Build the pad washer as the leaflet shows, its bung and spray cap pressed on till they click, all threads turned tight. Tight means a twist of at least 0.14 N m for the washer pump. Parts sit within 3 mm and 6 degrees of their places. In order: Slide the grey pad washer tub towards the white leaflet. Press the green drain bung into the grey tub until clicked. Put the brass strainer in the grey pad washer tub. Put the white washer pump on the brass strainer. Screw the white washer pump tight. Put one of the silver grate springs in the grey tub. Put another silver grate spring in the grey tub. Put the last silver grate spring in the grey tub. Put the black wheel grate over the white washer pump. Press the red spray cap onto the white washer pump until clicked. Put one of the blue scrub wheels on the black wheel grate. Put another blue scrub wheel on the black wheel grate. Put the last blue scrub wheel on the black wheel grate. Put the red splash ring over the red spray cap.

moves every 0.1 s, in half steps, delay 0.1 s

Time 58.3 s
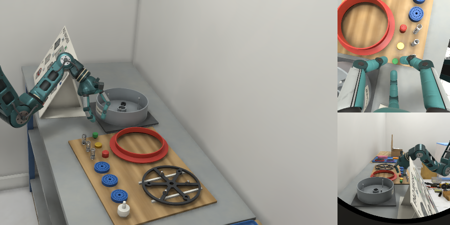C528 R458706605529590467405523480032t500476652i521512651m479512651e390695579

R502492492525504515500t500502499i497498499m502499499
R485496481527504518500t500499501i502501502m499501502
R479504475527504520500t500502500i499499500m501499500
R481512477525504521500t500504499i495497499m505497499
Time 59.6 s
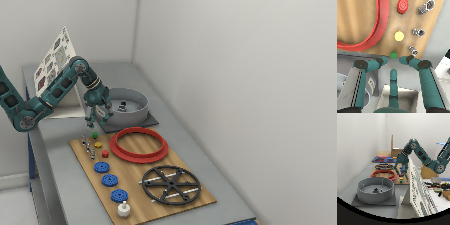C528 R458711603500600500400500490031t500476652i521512652m479512652e398694572

R500514500
R500528500
R500542500498498502500
R500550500
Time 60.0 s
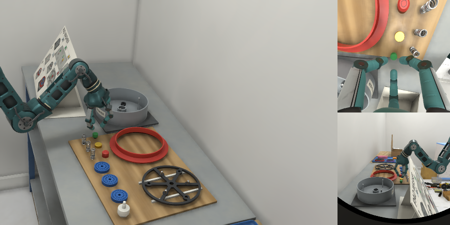C528 R458715603500600500401500490031t500476652i521512652m479512652e395696570

R500546500
R500532500
R500516500
hold
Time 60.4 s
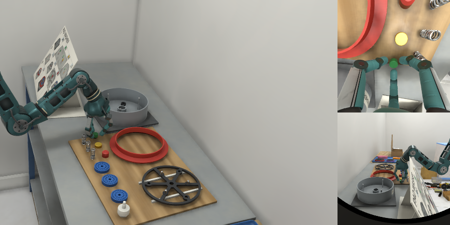C528 R458724603499600499401499489031t500476652i521512652m479512652e393697568

hold
hold
Rt500505500i496498500m504498500
Rt500510500
Ri496498500m504498500
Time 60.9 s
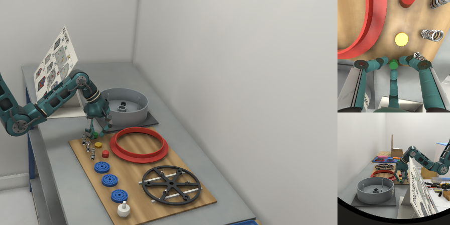C528 R458724603500600500401500489025t500480652i518511652m481511652e393697568

Rt500504500i496497500m504498500
Rt500502500i496498500m504498500
Rt500499500i498499500m501500500
Rt500504498i495497497m505497497
Rt500507497i491495495m509495495
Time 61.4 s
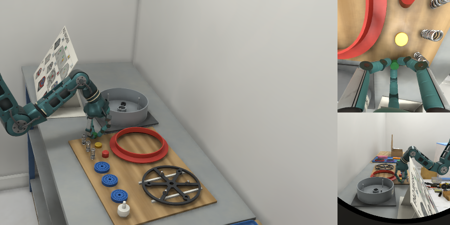C528 R458724603500600500401500489019t500484652i516509653m483510653e393697568

Rt500510496i488493493m513493493
hold
R500492500t500508496
R500480500
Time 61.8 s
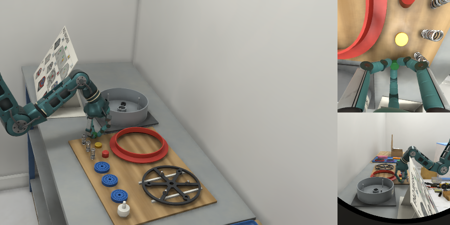C528 R458724603500600499401499489016t500486652i515509652m484509652e393697568

R500460500
R500440500
R502428502
R502426506502498498500
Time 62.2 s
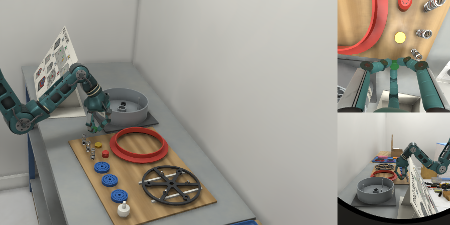C528 R458713603500600500401500489016t500486652i515509652m484509652e398694572

R504436528506494494500
R510456562509488485500
R515476589507484486500
R520488601504482492500
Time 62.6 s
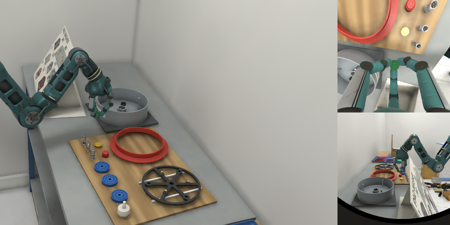C528 R460701612507600505402508483016t500486652i515509652m484509652e401691579

R522490605498482502500
R524486607491482515500
R524482605485482519500
R522482601485482519500
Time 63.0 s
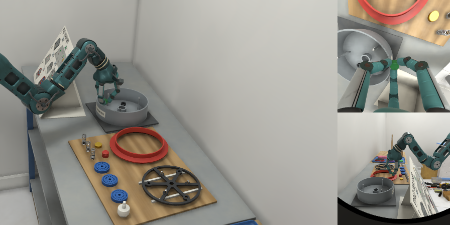C528 R465699635501600501405501470016t500486652i515509652m484509652e410677594

R520484601489482515500
R520492601494480508500
R520502595502482500500
R515510583512486491500
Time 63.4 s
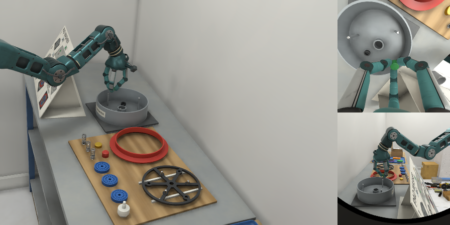C528 R469697660493599492411490455016t500486652i515509652m484509652e417656608

R512512565513488487500
R509510546511490489500
R508506528510496493500i488495494m512494494
Ri488495494m512494494
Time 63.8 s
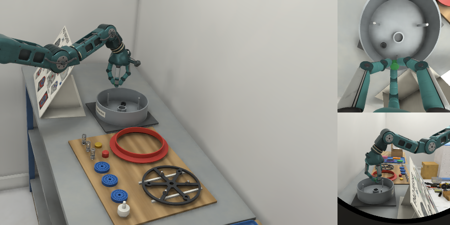C528 R471698670499600499414499449016t500486652i515509652m484509652e416653611

R502502502502500498500i488495494m512495494
Ri488495494m512495494
Ri488495494m512495494
Ri488495494m512495494 B503500500
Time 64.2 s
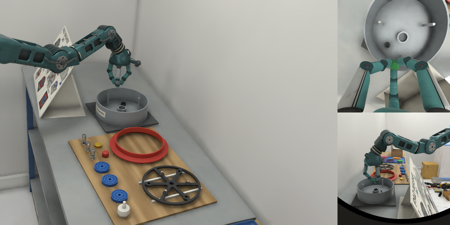C528 R472699671501600500414501449016t500486652i515509652m484509652e415653611

Ri488495494m512495494 B513500500
Ri488495494m512495494 B523500500
Ri488495494m512495494 B524500500
Ri488495494m512495494 B513500500
